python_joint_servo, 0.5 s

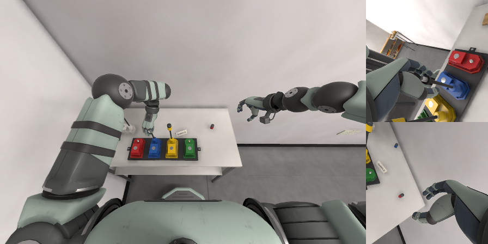R joints 169 48 6 126 24 -7 -53, 450 -273 1130, 0 1 -100, 91 42 0, 43, tips 13 11 104, 20 67 106, 6 67 105, -8 34 55. L joints 110 -5 24 68 68 -69 122, 457 173 988, 0 0 -100, 95 -32 0, 29, tips 12 -18 105, 20 -60 105, 5 -60 105, -8 -34 55. Torso joints 834. Base. Head 0 56. Camera 126 -3 1555, 56 0 -83, 0 -100 0
right.servo_j([2.945, 0.837, 0.100, 2.208, 0.410, -0.122, -0.929])
right.gripper.move(0.043)
right.move_thumb(0.013, 0.011, 0.104)
right.move_index(0.020, 0.067, 0.106)
right.move_middle(0.006, 0.067, 0.105)
right.move_ring(-0.008, 0.034, 0.055)
left.servo_j([1.918, -0.095, 0.426, 1.195, 1.192, -1.201, 2.132])
left.gripper.move(0.029)
left.move_thumb(0.012, -0.018, 0.105)
left.move_index(0.020, -0.060, 0.105)
left.move_middle(0.005, -0.060, 0.105)
left.move_ring(-0.008, -0.034, 0.055)
torso.move(0.834)
base.move(0.000, 0.000, 0.000)
head.move(-0.002, 0.978)

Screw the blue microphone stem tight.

right.servo_j([2.948, 0.841, 0.095, 2.207, 0.411, -0.124, -0.934])
right.gripper.move(0.044)
right.move_ring(-0.008, 0.034, 0.056)
left.servo_j([1.749, 0.415, 1.029, 1.207, 1.321, -0.946, 2.920])
left.gripper.move(0.030)
left.move_thumb(0.013, -0.018, 0.104)
left.move_middle(0.005, -0.061, 0.105)
